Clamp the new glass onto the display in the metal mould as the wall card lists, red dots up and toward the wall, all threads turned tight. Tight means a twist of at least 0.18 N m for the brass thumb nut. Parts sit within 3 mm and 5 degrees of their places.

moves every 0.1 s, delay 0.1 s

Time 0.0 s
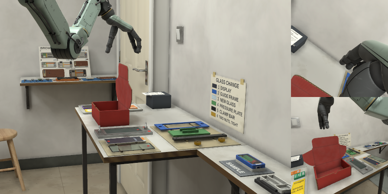C511 R475537708500600500596500529115t519487648i527625649m505626650r484626645e426529628

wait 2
Ri501500500m501500500r500488501
Ri502500500m502500500r500451492
Ri503500500m502500500r502430465
Rm502500500r503441438
Rr504473445
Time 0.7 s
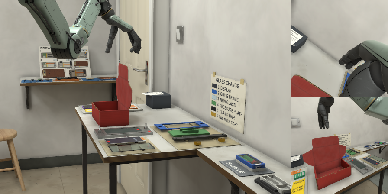C511 R475537708500600500596500529115t519487648i530625649m507626650r484563624e426529628

hold
Rr500500491
hold
R500497500
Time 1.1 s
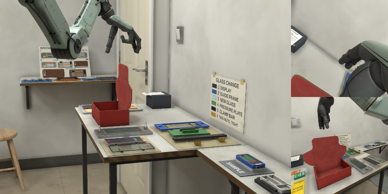C511 R475537708500600500596500529115t519487647i530625649m508626650r487549580e426529628

R500490500e500491500
R500482500e500482500
R500477500e500478500
R500477499e500479501
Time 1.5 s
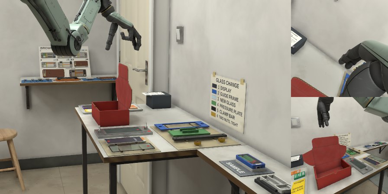C511 R475531708500600500596500529115t519487647i530625649m508626650r487549580e426522628

R500480499e500481500
R500487500e499484498
hold
hold
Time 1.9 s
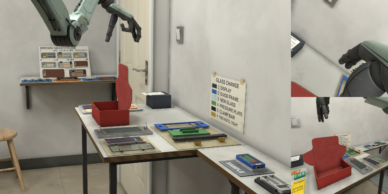C511 R475524708500600500596500529115t519487647i530625649m508626650r487549580e426516628

hold
hold
hold
R499501489500501500500t500502501i500495501m500498500
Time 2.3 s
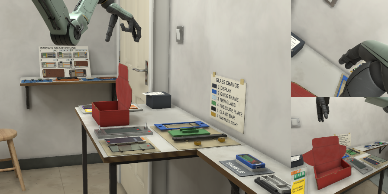C511 R475524708500600500596500529115t519487647i530625649m508626650r487549580e426516628

R499503478500503500500t500506501i500492501m500494500
R498505467500504500500t500509501i500490500m500491500
R497507459500505500500t500511501i500490500m500489500
R496511454500506500500t500509501i500490500m500489500
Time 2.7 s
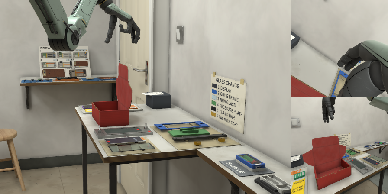C511 R474526694500600501597500524101t520495648i530613650m508616650r487549580e424524619

R495514451499506500500t500506500i500490500m500489500
R495516450499506500500t500504499i500489500m500490500
R494518451500506499500t500503498i500489500m500489500
R494521451500507499500t500506499i500495500m500489500
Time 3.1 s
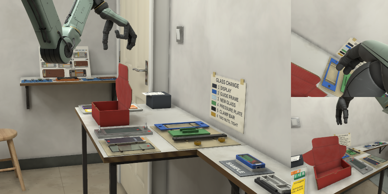C511 R472533673501600502599498515079t520503649i530599650m508603650r487549580e420534603

R494522452500507499500t500508500i500496500m500495500
R493524454499506500500t500510500i500497500m500495500
R493525455498506502500t500510500
R492527456498507502500t500506500i500496500m500495500r500500499
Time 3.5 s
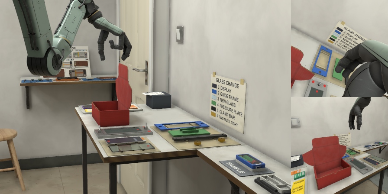C511 R469544652501600501600499505062t520514649i530595650m508595650r487549580e414542584

R492528457499506501500t500499500i500499500m500499500r500499500
R491528457499506501500t500501500
R490528458499507500500t500502500
R489530459499507500500
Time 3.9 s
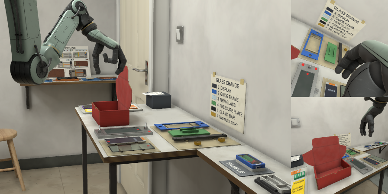C511 R464556632500600501600500495058t520516649i530594650m508594650r487548580e405545563

R488530460499506500500r500501500
R489525466500505500500
R491521473500504500500
R493516480499503500500
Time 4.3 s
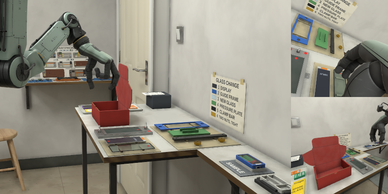C511 R460568617500600501599500487057t520518649i530594650m508594650r487549580e397544544

R495510487499502500500
R497505494
hold
hold
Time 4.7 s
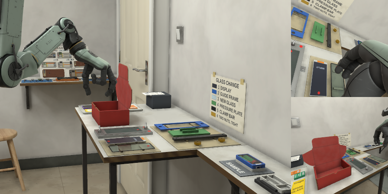C511 R458571614500600500599500485057t520518649i530594650m508594650r487549580e395543539

hold
R505502500500504500500
R510505499500508500500
R514508500500511500500
R517511500500514500500
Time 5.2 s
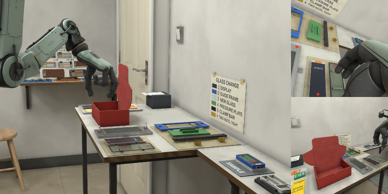C511 R462573613500600500597500475057t520518649i530594650m508594650r487549580e396544544

R519514500500516500500
R519516500500518500500
R519517500500518500500
R519518500500518500500
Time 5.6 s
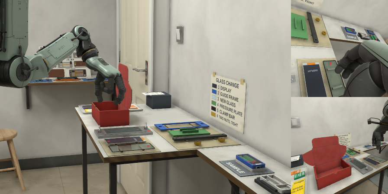C511 R470580613499600500587501450057t520518649i530594650m508594650r487549580e400545553

R517519500500518500500
R516520500499518499500
R515521499499518499500
R513522499500518500500
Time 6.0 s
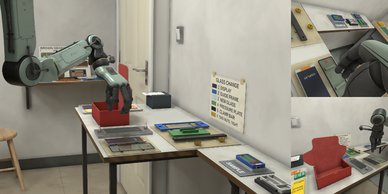C511 R478589613500600500569500428057t520518649i530594650m508594650r487549580e406545562

R512522500500518500500
R511523500500518500500
R508524500500518500500
R506524500500517500500
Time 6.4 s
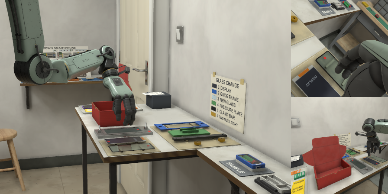C511 R483600613500600500546500411057t520518649i530594650m508594650r487549580e412544570

R504522500500514500500
R502520500500511500500
R500518500
R499515500500501500500
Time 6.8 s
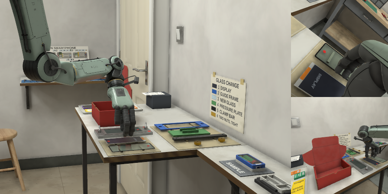C511 R484609613500600500530500405057t520518649i530594650m508594650r487549580e416543575

R499508500
R500502500
hold
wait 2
R500501499
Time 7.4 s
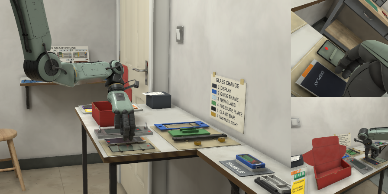C511 R484612613500600500530500405057t520518649i530594650m508594650r487549580e416543575

R499502498500501500500
R499503498
R500504499
R500504500
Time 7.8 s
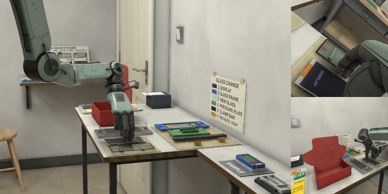C511 R483613612500600500530500404057t520518649i530594650m508594650r487549580e416543575

R500504500
R500505500
R500504500
R500500500
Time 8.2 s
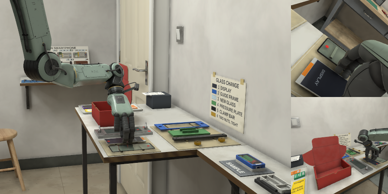C511 R483614612500600500529500404057t520518649i530594650m508594649r487549580e417543575

Ri501501500
hold
hold
Rm501501500
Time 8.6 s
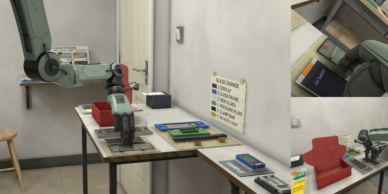C511 R483614612500600500530500404057t520518649i531595650m508594650r487549580e416543575

hold
Ri500499500m501500500
Rt500504500i500496500m500496500
Rt500505500i500495500m499495500
Ri500495500m499495500
Rt500505500i500494500m500495500
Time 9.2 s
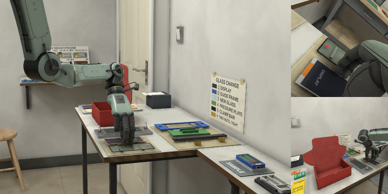C511 R483614612500600500530500404052t520520649i531591650m508592650r487549580e416543575

Rt500504500i500494500m500499500
R499501501501500500500t500504500
Rt500502499i499498499m500498499
Rt500505499i499496499m500496499r500500498
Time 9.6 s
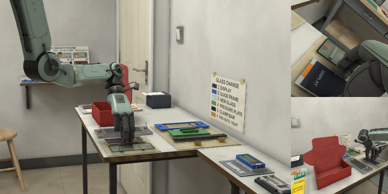C511 R483614612500600500529500404048t520523649i531589651m508592650r487549580e416543575

Rt500509499i499494499m500494499r500500496
Rt501510498
Rr500500496
Rr500500497
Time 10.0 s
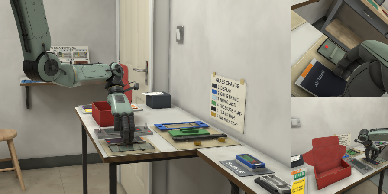C511 R483614612500600500529500404048t519523649i531589650m508592650r487549576e416543575

Rr500500497
Rt501510499m500493498r500500497
hold
Rr500501497
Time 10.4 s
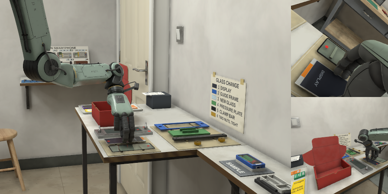C511 R483614612500600500529500404048t519523649i531588650m508592650r487549572e416543575

hold
Rr500501497
hold
R500501500r500501498
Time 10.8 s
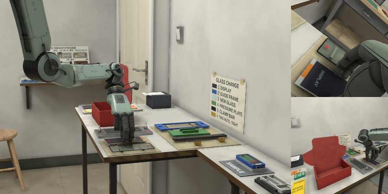C511 R483614612500600500529500404048t519523649i531588650m508592650r487550569e416543575

R500499500
R500496500
R500493500
R500490500
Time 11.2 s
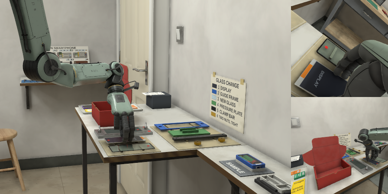C511 R483612612500600501530501404048t519522649i531588650m508591650r487551568e416544574

R500489500
R500491500
hold
hold
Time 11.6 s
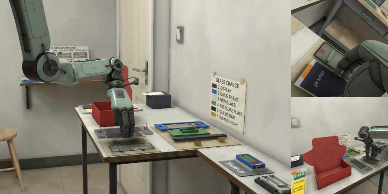C511 R483609612500600501530501404048t519522649i531588650m508591650r487551568e416544574

R500500500500499500500
R500498500499495500500
R500496500499490500500
R500493501500484500500
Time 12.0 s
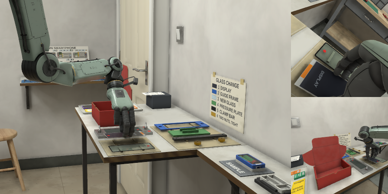C511 R483608612500600500537500407048t519522649i531588650m508591650r487551568e414544573

R500490500500480499500
R499489501500477499500
R499490502500475500500
R499492506500474500500
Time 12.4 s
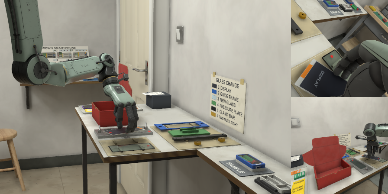C511 R483603613500600500567500426048t519522649i531588650m508591650r487551568e408545565

R499494509500475500500
R500495511500475500500
R499497511501475500500
R499498511501475500500
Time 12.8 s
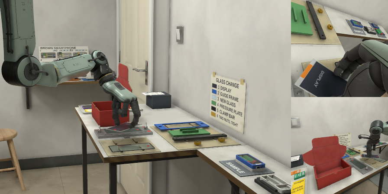C511 R483601618500600499590500457048t519522649i531588650m508591650r487551568e403545558

R499498511501475500500
R499498512501475500500
R499499512501474500500
R499499511500474500500
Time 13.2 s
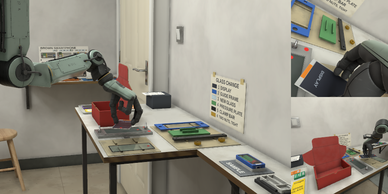C511 R483600623500600499600500496048t519522649i531588650m508591650r487551568e398545553

R499499512501475499500
R499500512501475500500
R499500511501475500500
R499500511501475500500
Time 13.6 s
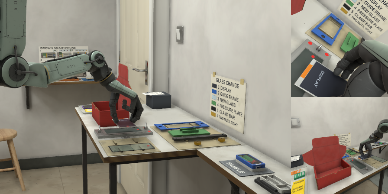C511 R482600628500600499594500535048t519522649i531588650m508591650r487551568e396545551

R499500512500475500500
R499500512500475500500
R499501512501474501500
R499501512501474501500
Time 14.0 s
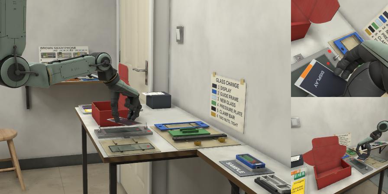C511 R482600634500600500573500569048t519522649i531588650m508591650r487551568e397545554

R499500512500475500500
R500501512500475500500
R499502511500474501500
R499502511500474501500
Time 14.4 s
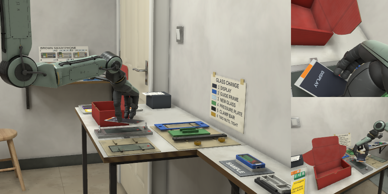C511 R481601639500600500540500592048t519522649i531588650m508591650r487551568e404545559

R499502511500475500500
R499502512500475500500
R499503512500474501500
R500504511500474501500
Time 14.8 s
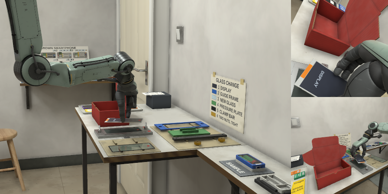C511 R481602644500600500501500600048t519522649i531588650m508591650r487551568e414545566

R500505509500476501500
R500509506500481500500
R500513503500487500500
R499515501500494500500
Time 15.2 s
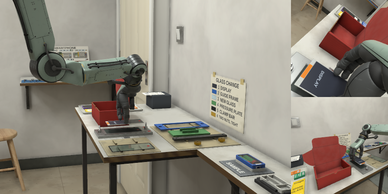C511 R481606647500600500472500596048t519522649i531588650m508591650r487551568e423543572

R500514500
R500508500
hold
hold
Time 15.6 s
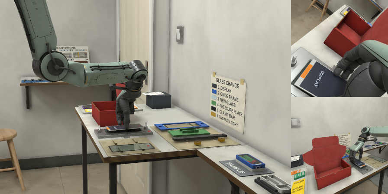C511 R481610648500600500470500596048t519522649i531588650m508591650r487551568e423543573

hold
R497501499500501500500
R495502499500502500500
R496504499
R499505500
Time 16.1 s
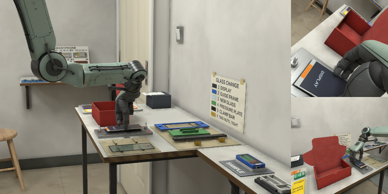C511 R479611647500600500472500596048t519522649i531588650m508591650r487551568e422543572

R500505500
R500505500
hold
hold
